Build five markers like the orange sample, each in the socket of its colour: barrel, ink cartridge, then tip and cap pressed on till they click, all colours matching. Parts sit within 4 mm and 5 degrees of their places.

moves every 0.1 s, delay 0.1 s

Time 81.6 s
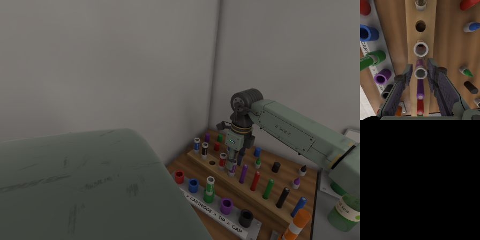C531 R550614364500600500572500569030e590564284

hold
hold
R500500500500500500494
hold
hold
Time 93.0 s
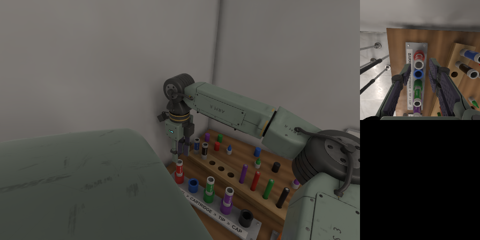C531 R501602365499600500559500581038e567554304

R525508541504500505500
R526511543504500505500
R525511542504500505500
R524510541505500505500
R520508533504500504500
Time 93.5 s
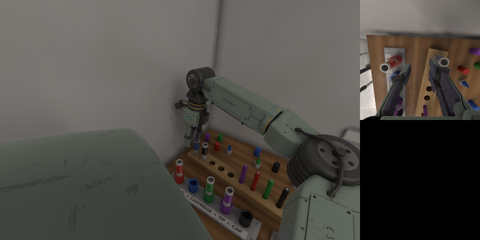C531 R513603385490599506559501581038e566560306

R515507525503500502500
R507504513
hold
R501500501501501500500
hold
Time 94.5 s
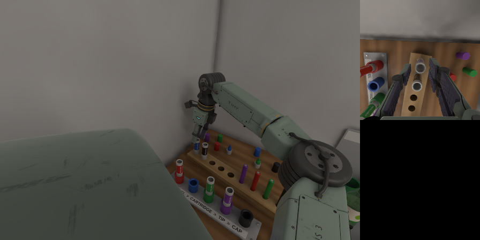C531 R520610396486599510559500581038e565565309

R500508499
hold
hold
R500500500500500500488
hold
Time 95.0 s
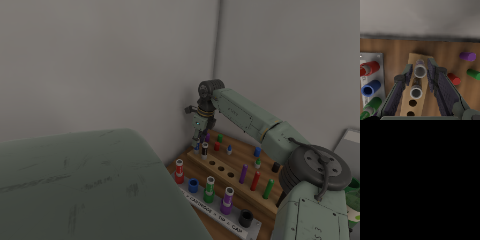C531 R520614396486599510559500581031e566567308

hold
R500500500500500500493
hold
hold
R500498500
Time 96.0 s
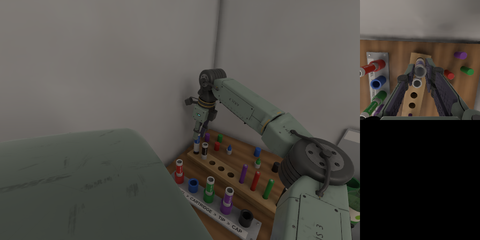C531 R520602395486598510559500581022e564563308

R494479459e525491479
R493491449
R493495448
R493497447
R493499447
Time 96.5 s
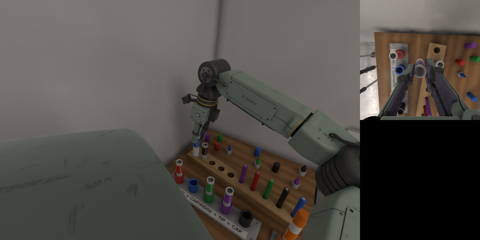C531 R516593370487598511559499581022e578556295

R493507450
R494516458
R496524474
R499526490
R499519498
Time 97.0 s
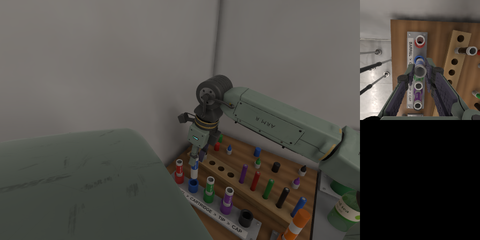C531 R513600353487599511559499581022e586558286

hold
R500500500
hold
hold
R500503500
R500506500
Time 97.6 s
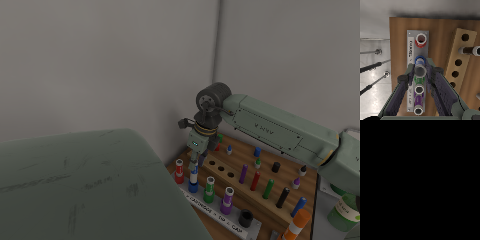C531 R513603353486599510559500581022e587560286

R501512500
R501517500
R500520500
R500519500
R500514500
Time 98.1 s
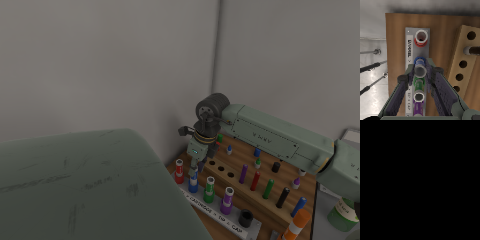C531 R513612353486599510559500581022e588564286

R500508500
R500503500
hold
hold
R500502500500500500516
hold
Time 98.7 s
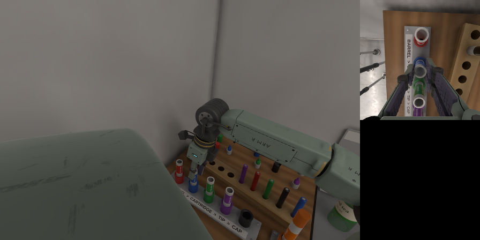C531 R513614353486598510559500581023e588565286

hold
hold
R500499500
hold
R500494500
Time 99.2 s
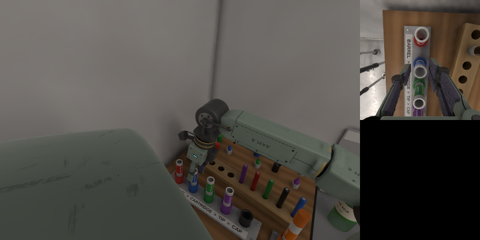C531 R513614353486598510559500581038e588565286

R500484500
R500472501
R501461504e493484503
R506467515498502498500e489485509
R511486530497505497500e483491518
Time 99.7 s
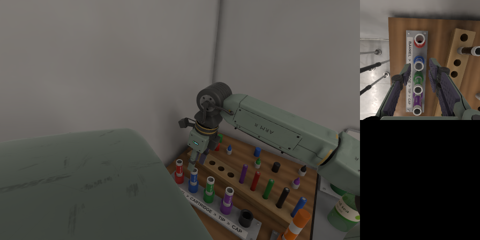C531 R514600356487599510560500580038e585559288

R515503542496506495500
R517510545496506495500
R518510546496506495500
R518511546497507495500
R515510541497506495500
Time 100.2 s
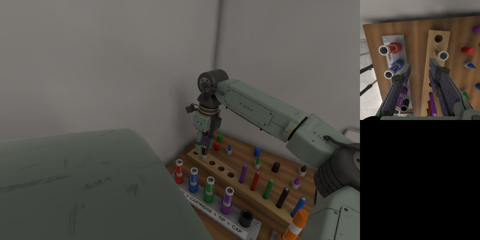C531 R522603376495600503568501573038e575558298

R512508532498504496500
R508505520499503497500
R504503510
hold
hold
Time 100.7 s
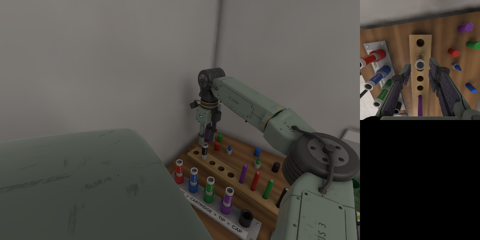C531 R527605388500600499572501569038e564559307

hold
R500511500
R500522500501500500493
R500524500
R501516500
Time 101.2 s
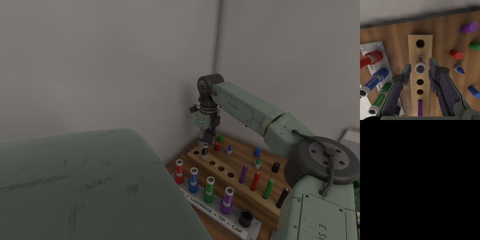C531 R527612388500600500572500569032e566562307

R500508500
hold
hold
R500500500500500500488
hold
hold
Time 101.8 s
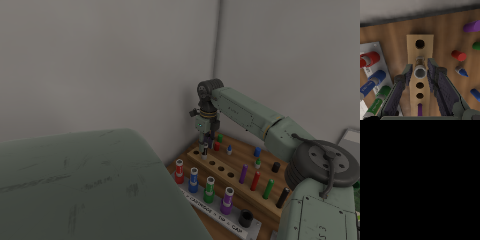C531 R527615388500600501572500569030e567563307

hold
hold
R500500500500500500494
hold
hold
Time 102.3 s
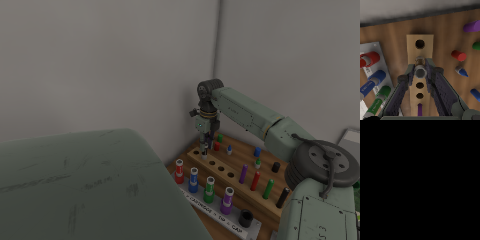C531 R527615388500600501572500569022e567563307

R500498500
R500487500
R500474500
R500461498
R502454493
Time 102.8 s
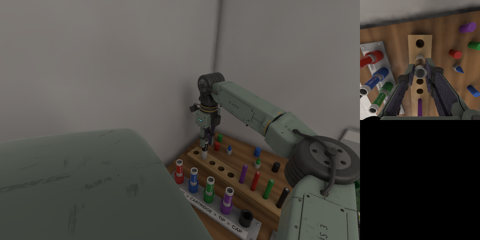C531 R527607388500600501572500569022e566560307

R508465477
R516481460
R520493451
R521497448
R520498448
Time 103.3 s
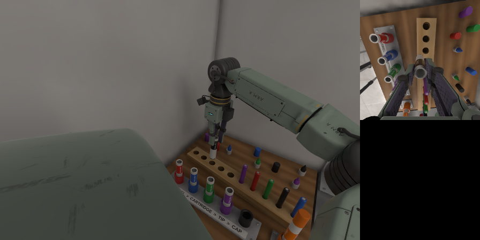C531 R534594368500600502572499569022e579552291

R520498448
R520498448e528502458
R520498447e526504456
R520500448
R520502448
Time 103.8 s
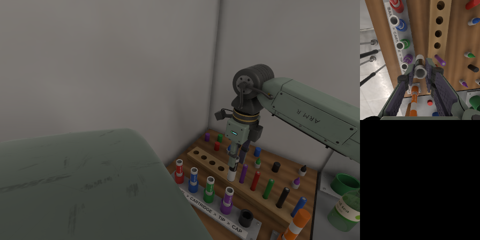C531 R545592340500600502572499569022e594552267

R519509451
R517516458
R510524474
R504527489
R500519498
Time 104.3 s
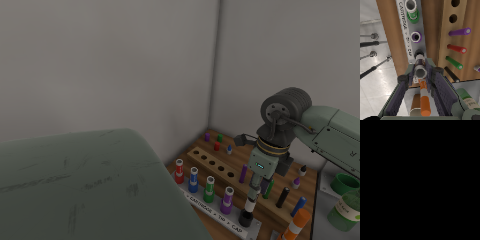C531 R551600323500600501572499569022e601557250

hold
hold
hold
R500503500
R500506500501500499500
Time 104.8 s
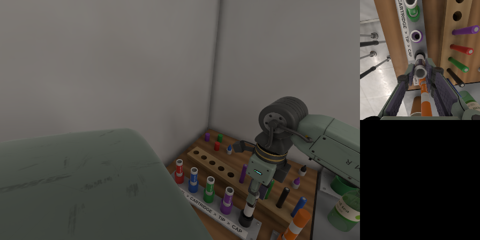C531 R551603323500600501572500569022e602559250

R500512500
R500517500
R500520500
R500520500
R499514500
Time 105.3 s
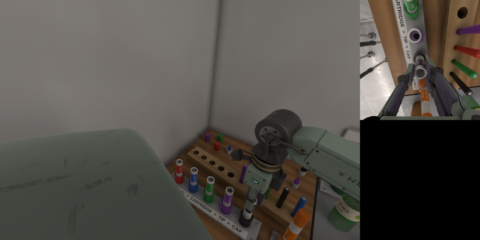C531 R551611323501600501572499569022e602562249

R500508500
hold
hold
R500501500499500500516
hold
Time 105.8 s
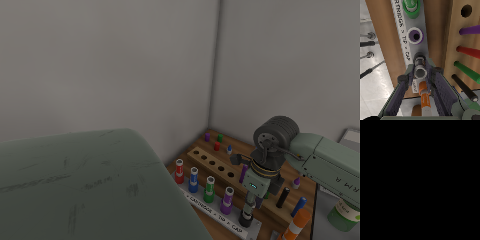C531 R551614323501600501572499569022e603564249

hold
hold
R500500500
hold
R500494500
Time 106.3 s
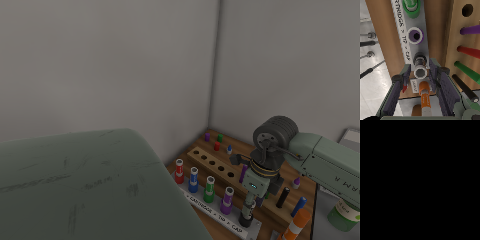C531 R551614323501600501572499569038e603564249

R500483500
R503471501
R508461503e497486500
R520468506500500500492e496482494
R535488511e497484488
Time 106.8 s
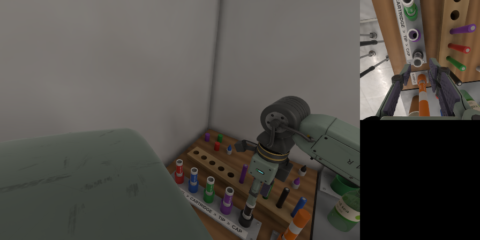C531 R555600324501600501572499569038e601557248

R547503515e500496490
R551508516
R546508514
R536506511499500500500
R523504507
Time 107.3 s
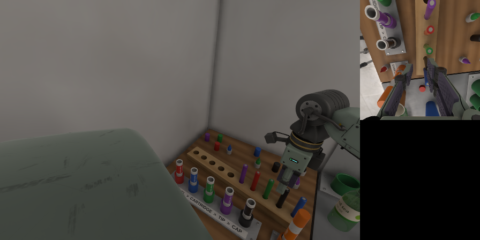C531 R578602331499600500572500569030e602558246

hold
R502501501
hold
hold
R500508500
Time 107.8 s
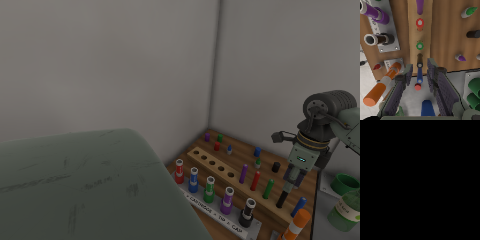C531 R581603332500600500572500569030e602559246

R499515500501500500493
R499516500
R500511500
hold
hold
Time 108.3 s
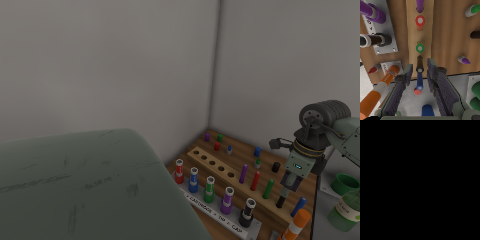C531 R581609332500600501572500569030e603562245

R500500499
R500500499500500500487
R500500500
hold
hold
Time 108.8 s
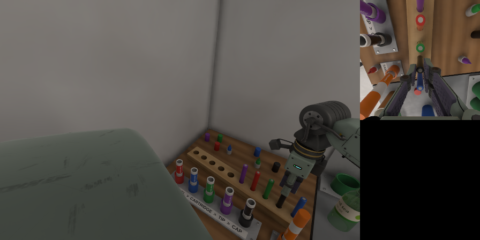C531 R581609332500600501572500569014e603562245

R500494500
R500484500500500499496
R500471500
R499460500
R493455498
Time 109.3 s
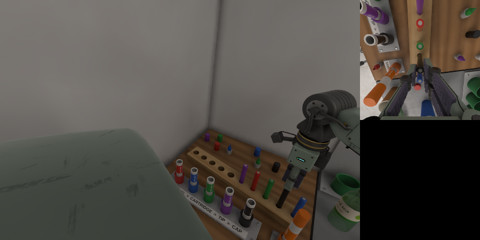C531 R581598332501600501572499569014e601556246

R482458494
R472462491
R466466489
R463469488499500501500
R462471488
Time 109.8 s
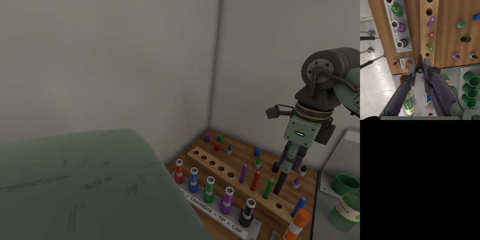C531 R568579328501600501572498569014e598546247

R462483489
R465503489
R474518492
R487524496
R497519499
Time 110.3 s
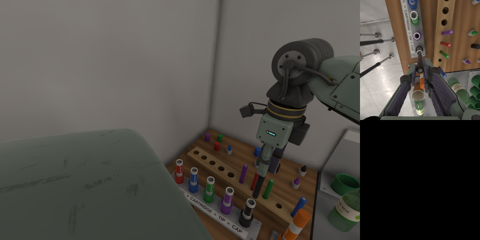C531 R551579323501600500572499569014e595542248

R501509500
hold
hold
R500503501
R500506502501500499500
R500514501
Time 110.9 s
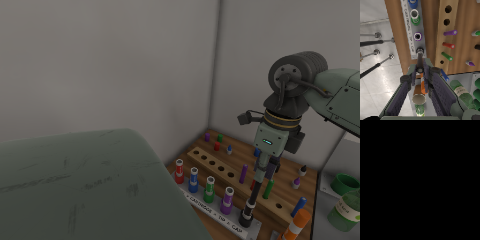C531 R551582323500600500572500569014e596543248

R500523500
R500536500
R500543501
R500542500
R500534500
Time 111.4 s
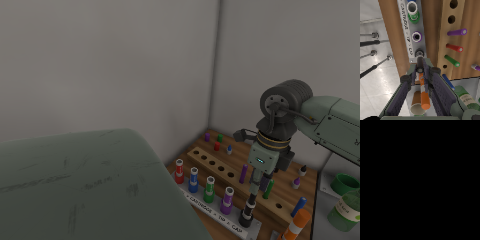C531 R551599323501600501572499569014e599550248

R500522500
R500511500
hold
R500501500
hold
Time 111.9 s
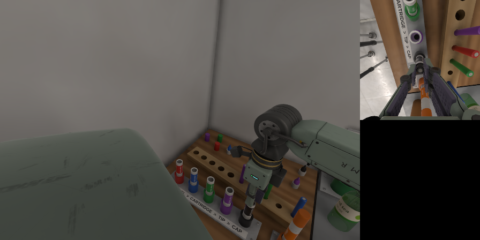C531 R551607323501600501572499569014e600553248

hold
R500501500500500500516
hold
hold
hold
hold
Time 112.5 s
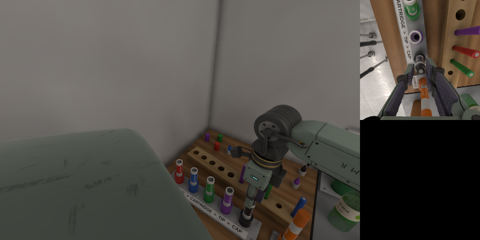C531 R551608323501600501572499569028e600553248

hold
R500494500
R501483500
R510478500
R527482500
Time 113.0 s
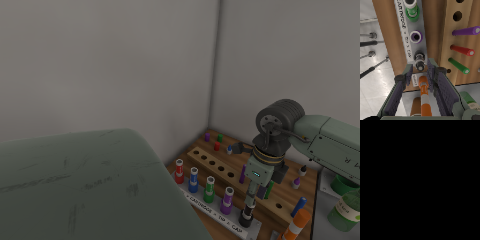C531 R551603323501600501572498569030e600552247

R542491501499500501500e505509485
R549500502
R551505502
R553507502
R546506501
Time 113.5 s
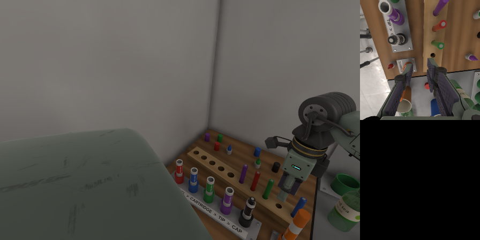C531 R575601324500600500572500569030e602556240

R537505501
R524503501
R510502500
hold
hold
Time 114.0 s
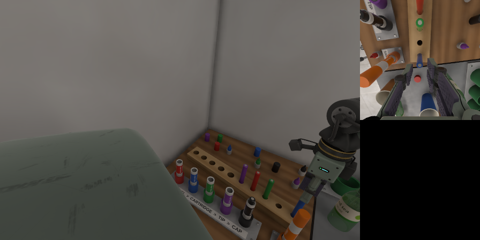C531 R589603324500600500572500569030e603559236

hold
R499507500
R499514500500500500493
R499515500
R500512500
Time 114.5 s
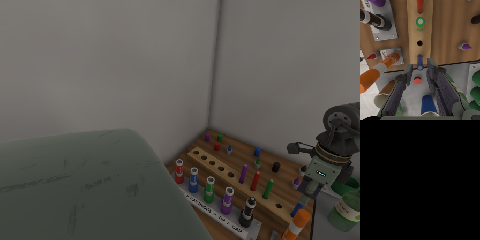C531 R588607324500600500572500569027e603560236

hold
R500502500
hold
R500500500500500500489
hold
hold
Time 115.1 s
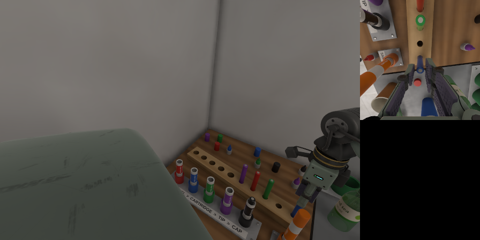C531 R588609324500600500572500569018e603562236

hold
R500500500500500500495
hold
R500493500
R499481500
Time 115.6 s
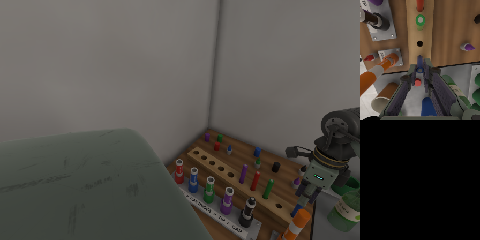C531 R588608324500600500572500569014e603561236

R498465501
R497453501
R486454505
R468466512
R454477518
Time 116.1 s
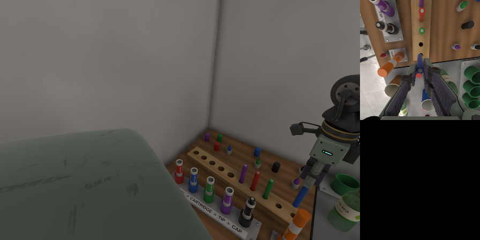C531 R584589326500600501572499569014e601553239

R449483519
R449484519
R449483519
R450483519
R449484519
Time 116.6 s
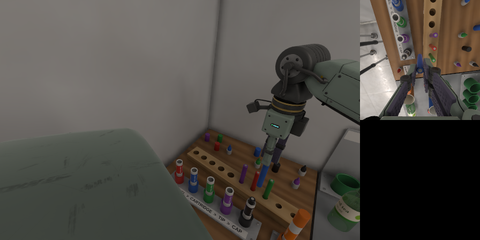C531 R557579336501600500572500569014e594542255

R450484518e480488535
R449484519e480499542
R449487519e478500542
R448493520
R450501519
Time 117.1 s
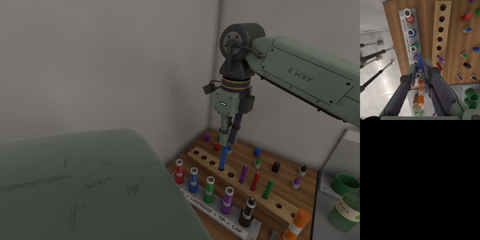C531 R527571347501600500572500569014e580537279

R452510517e477511538
R464519513e486519532
R484527507
R497523502
R501511500
